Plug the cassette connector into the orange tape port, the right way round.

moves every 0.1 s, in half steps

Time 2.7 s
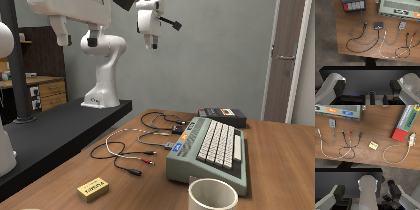C514 R464498355500600500478500403080e349422381 L496498452500600500478500403080e428412545

R500500500500500500470
R509508510
R527520525499502498500
R544534541499504496500
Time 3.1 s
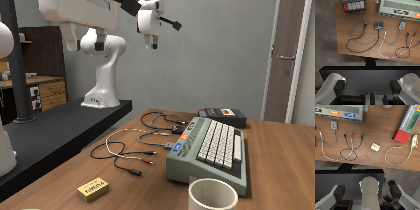C514 R468501358501600499476500403076e352421380 L496498452500600500478500403080e428412545

R553542550498506494500
R560550557498504492500
R560552559500504492500
R560554557500504494500
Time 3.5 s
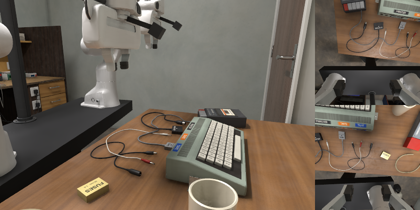C514 R481512371504600498472499404050e367415378 L496498452500600500478500403080e428412545

R559556555500504492500
R557560555500504492500
R555562554500504492500
R553566550498504494500
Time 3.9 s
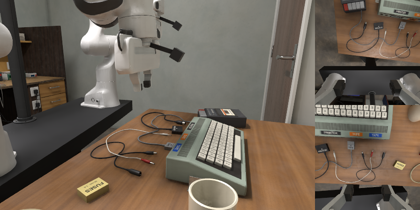C514 R494525383508600496469499405050e387412377 L496498452500600500478500403080e428412545

R553568548498506494500
R550572545500506492500
R545578543500504492500
R537576537500504492500
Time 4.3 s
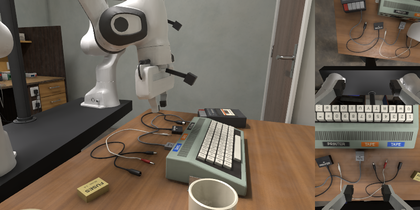C514 R504541392512599494465499406050e411415374 L496498452500600500478500403080e428412545

R530568528
R521554519500502494500
R514542512500504494500
R506524506
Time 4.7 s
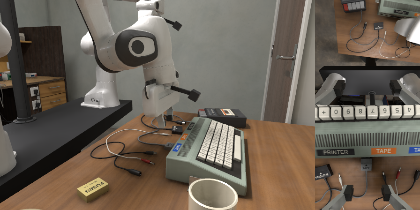C514 R508552396515599493462499407050e425421373 L496498452500600500478500403080e428412545

R503508501
R502502499
hold
hold
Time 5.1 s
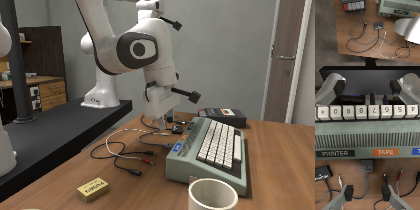C514 R508553396516599494462500407050e427421373 L496498452500600500478500403080e428412545

R502510499
R508530500
R510548499
R506556498
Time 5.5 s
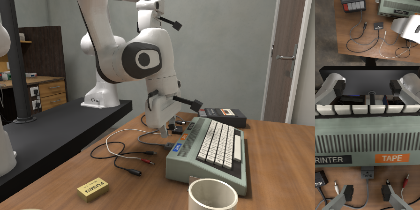C514 R510559396515599494462500407050e432425373 L496498452500600500478500403080e428412545

R504550499499498498500
R502542499
R500530500
R498524501
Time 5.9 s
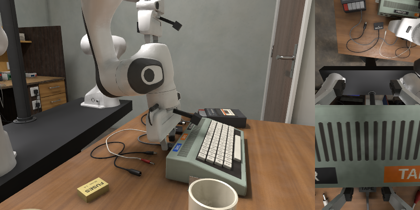C514 R510569396516598493463500407050e440430374 L496498452500600500478500403080e428412545

R500514500
hold
hold
R500500500500500500460
R500500500500500500460
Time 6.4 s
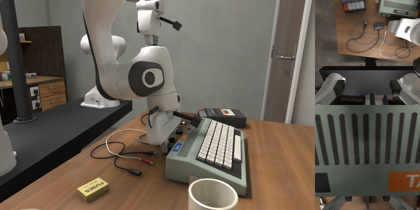C514 R510570396516598493463500407050e441431375 L496498452500600500478500403080e428412545

R500500500500500500460
R500500500500500500460
hold
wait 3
R496482495
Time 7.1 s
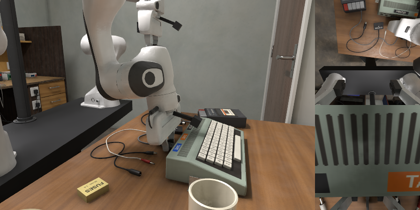C514 R510570396516598493463500407031e441431375 L496498452500600500478500403080e428412545

R492466488500498500500
R487466473
R483484459501498502500
R492500463
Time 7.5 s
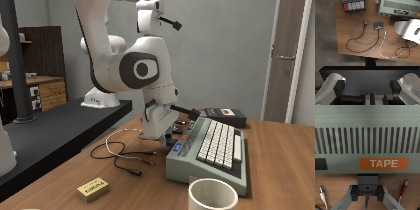C514 R508564390516598494464500407031e435427372 L496498452500600500478500403080e428412545

R504510478
R503512491
hold
R500498500499498498500
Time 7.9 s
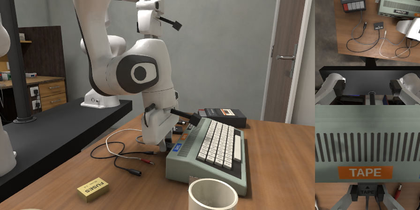C514 R508566387516599494464500407031e437427370 L496498452500600500477500403080e428412545

hold
R500500500500500500500
hold
R506500498
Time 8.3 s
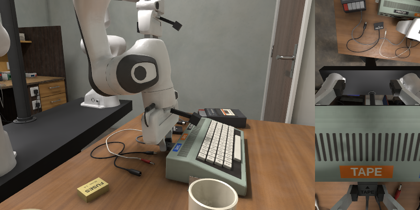C514 R508566387516598494465500406031e437427371 L496498452500600500478500403080e428412545

R511498496
R513498496
R513500496
R511500496
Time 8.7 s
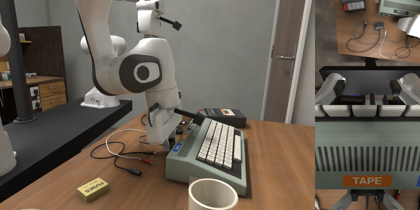C514 R511566386516598494465500406031e437428370 L496498452500600500478500403080e428412545

R510500497
R510500497
R511500496
R510500497
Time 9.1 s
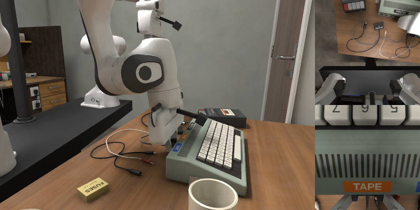C514 R512566386516598494465500406031e438428369 L496498452500600500478500403080e428412545

hold
hold
R511500496
R515500495
R517500495
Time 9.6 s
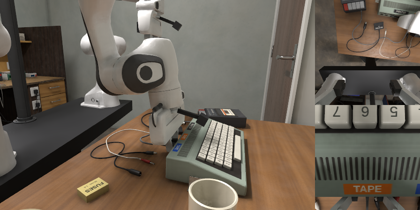C514 R513566386516599494465500406031e438429369 L496498452500600500478500403080e428412545

R515500495
hold
R513500496
hold
